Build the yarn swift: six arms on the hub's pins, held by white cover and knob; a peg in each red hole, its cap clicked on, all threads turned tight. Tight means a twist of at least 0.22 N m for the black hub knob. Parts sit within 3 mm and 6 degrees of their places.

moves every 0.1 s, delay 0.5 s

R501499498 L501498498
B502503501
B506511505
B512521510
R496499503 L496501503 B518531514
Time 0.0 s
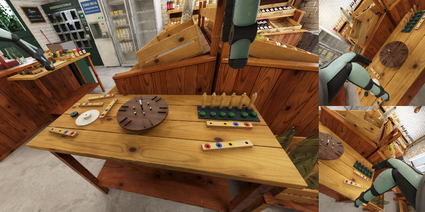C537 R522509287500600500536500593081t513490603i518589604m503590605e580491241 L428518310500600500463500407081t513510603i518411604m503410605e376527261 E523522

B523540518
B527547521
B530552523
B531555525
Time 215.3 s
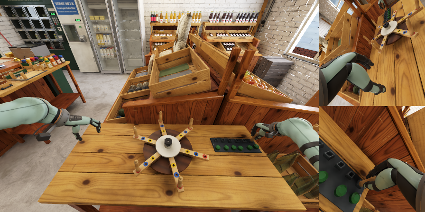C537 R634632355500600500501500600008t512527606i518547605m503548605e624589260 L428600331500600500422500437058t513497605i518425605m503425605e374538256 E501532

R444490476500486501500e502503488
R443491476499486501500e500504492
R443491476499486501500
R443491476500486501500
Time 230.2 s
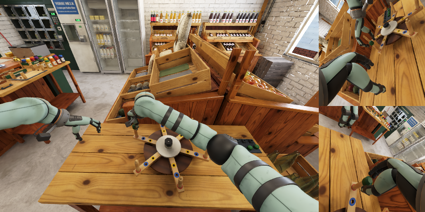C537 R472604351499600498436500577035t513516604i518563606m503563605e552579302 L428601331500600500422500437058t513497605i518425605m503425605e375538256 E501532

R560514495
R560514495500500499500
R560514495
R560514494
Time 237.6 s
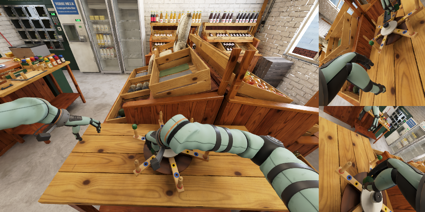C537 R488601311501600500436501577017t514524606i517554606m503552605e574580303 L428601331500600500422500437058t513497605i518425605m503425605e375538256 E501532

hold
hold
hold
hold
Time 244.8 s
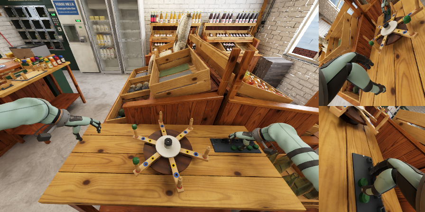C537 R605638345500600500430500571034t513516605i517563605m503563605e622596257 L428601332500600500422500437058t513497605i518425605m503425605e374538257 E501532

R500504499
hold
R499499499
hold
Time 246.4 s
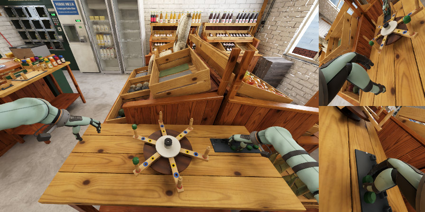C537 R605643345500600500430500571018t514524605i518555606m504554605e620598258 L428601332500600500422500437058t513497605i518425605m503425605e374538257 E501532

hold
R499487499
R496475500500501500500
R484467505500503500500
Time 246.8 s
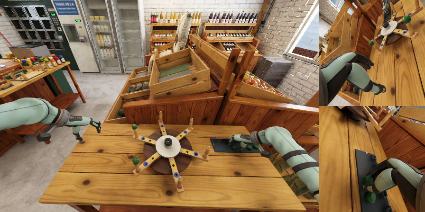C537 R605643345500600500430500571017t512524605i519553606m504553605e620598258 L428601332500600500422500437058t513497605i518425605m503425605e374538257 E501532

R470462510500506500500
R460462514500507500500
R454465516500507500500e492493524
R452467517500508500500e487494528
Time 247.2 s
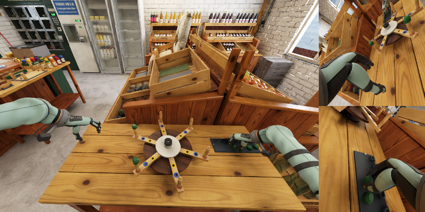C537 R603637345500600500431500572017t511524605i519553606m504554606e621596257 L428601332500600500422500437058t513497605i518425605m503425605e374538257 E501532

R452467517500508501500e485492530
R452466516500507501500e483489532
R452467516500507501500e479489534
R451471517501508500500
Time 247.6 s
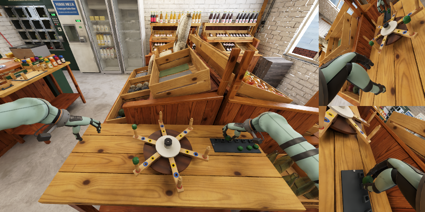C537 R588623351501600500438501578016t511524605i519553606m504554606e620591265 L428601332500600500422500437058t513497605i518425605m503425605e374538257 E501532

R448477518501508500500
R446485519500507501500
R445491520500507501500
R444494520501507500500
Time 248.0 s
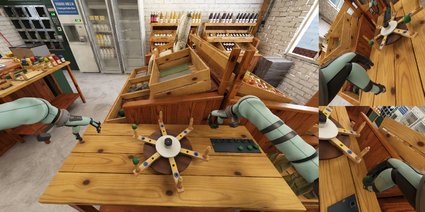C537 R564607360500600499449501586016t511524605i519553606m504554606e613586278 L428600331500600500422500437058t513497605i518425605m503425605e374538256 E501532

R444495519501508500500
R444495519501508500500
R445495519501507501500
R449498518501507501500
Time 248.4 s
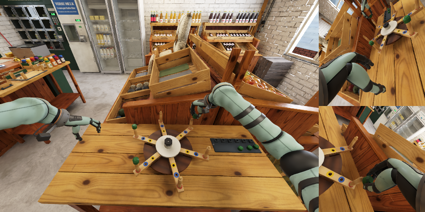C537 R543602367500600499457501590016t511524605i519553606m504554606e597582293 L428601331500600500422500437058t513497605i518425605m503425605e374538256 E501532

R456503515501506500500
R472508509501504500500
R488512503500502501500
R498508500500501501500
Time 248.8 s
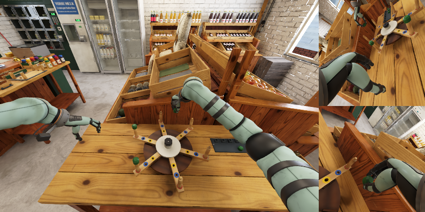C537 R518600376500600499468501595016t511524605i519553606m504554606e575577303 L428601331500600500422500437058t513497605i518425605m503425605e374538256 E501532

R502502499
hold
hold
hold
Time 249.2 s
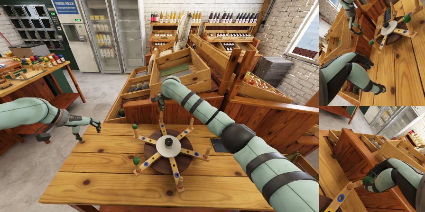C537 R505604381501600499474501597016t511524605i519553606m504554606e561574305 L428601331500600500422500437058t513497605i518425605m503425605e375538256 E501532

hold
R502499498
hold
hold
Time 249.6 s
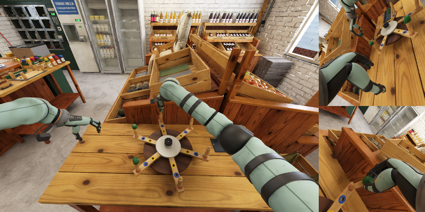C537 R504605381500600500475500597016t511524605i519553606m504554606e560574305 L428601331500600500422500437058t513497605i518425605m503425605e374538256 E501532

hold
hold
R501500498
R501502497
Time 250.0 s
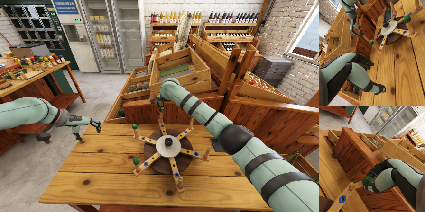C537 R504605381500600500475500597016t511524605i519553606m504554606e561574305 L428601331500600500422500437058t513497605i518425605m503425605e374538256 E501532

R501502498
R501503498
R501504498
R502504498
R502503498
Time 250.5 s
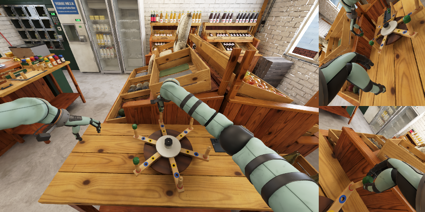C537 R504606381500600500475500597016t511524605i519553606m504554606e561575305 L428601331500600500422500437058t513497605i518425605m503425605e374538256 E501532

R502501499
hold
hold
R501498498t500503500i499500500m500500499
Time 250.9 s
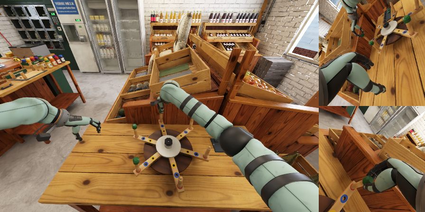C537 R504608381500600500475500597016t511524605i519553606m504554606e561576304 L428601331500600500422500437058t513497605i518425605m503425605e374538256 E501532

Rt500501500m500499500
Rt500500499i500501500m500501500
Rt500499499m500501500
Rt500499500i501501500m500502500
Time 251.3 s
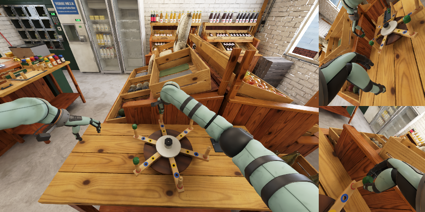C537 R505609381500600500475500597016t511524605i519553606m504554606e561576304 L428601331500600500422500437058t513497605i518425605m503425605e374538256 E501532

Rt500498500i500502500m500503500
Rt501495500i500505500m500505500
R501496499t501493499i499508499m500507499
R502488498i499506499
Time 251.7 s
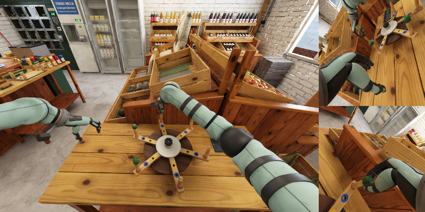C537 R505608381500600500475500597020t511522605i519555606m504555606e561576304 L428601331500600500422500437058t513497605i518425605m503425605e374538256 E501532

R506480497500498500500t501497500m500503500
R521479492500495500500
R538483486500492500500
R550491482500491500500
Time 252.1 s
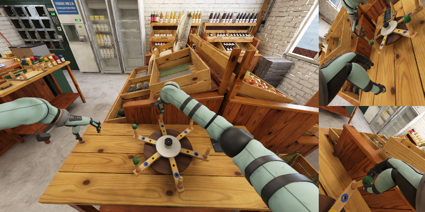C537 R505608381500600500475500597031t512517605i519561606m504561605e561576304 L428601331500600500422500437058t513497605i518425605m503425605e374538256 E501532

R555499480500490500500t500501500
R556502480499489500500
R556503480499490500500
R556503479499490500500
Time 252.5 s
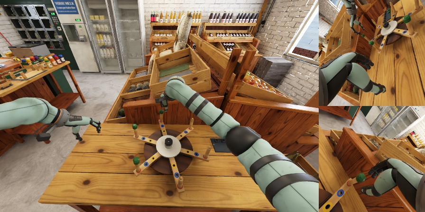C537 R513601378500600500468500595035t512515605i518563605m504563606e571576304 L428601331500600500422501437058t513497605i518425605m503425605e375538256 E501532

R556504479499489500500
R556507480499489500500
R555511481499490500500
R553517481500490500500
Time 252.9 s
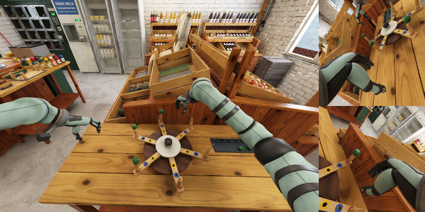C537 R536601370500600500454500589034t512516605i518563605m504563606e592582296 L428600331500600500422500437058t513497605i518425605m503425605e374538256 E501532

R551522481500490500500e521512471
R550524482499490500500e516512473
R549525482499490500500
R549525482500490500500
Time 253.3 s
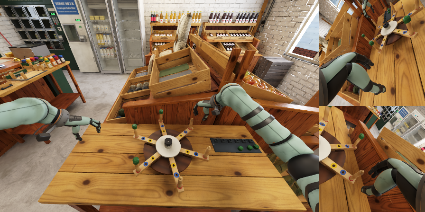C537 R560605362500600500440500580034t512516605i518563605m504563606e609584284 L428600331500600500422500437058t513497605i518425605m503425605e374538256 E501532

R549525483500490499500
R549525483500489499500
R547525483500490500500
R542525484500491499500
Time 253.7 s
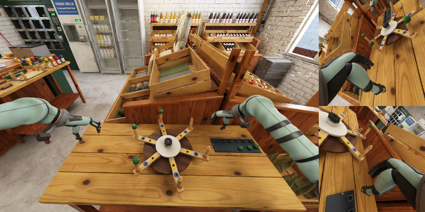C537 R582615354500600500429500570034t512516605i518563605m504563606e618588271 L428600331500600500422500437058t513497605i518425605m503425605e374538256 E501532

R534525487500492499500
R520521492500494499500
R508515496
R502507498500499499500
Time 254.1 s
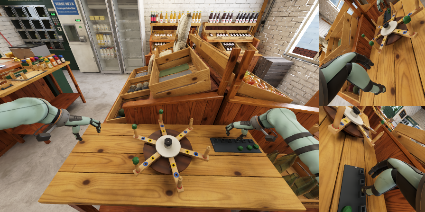C537 R606629346499600500418499557034t512516605i518563605m504563606e621590264 L428600331500600500422500437058t513497605i518425605m503425605e374538257 E501532

R500501499
hold
hold
hold
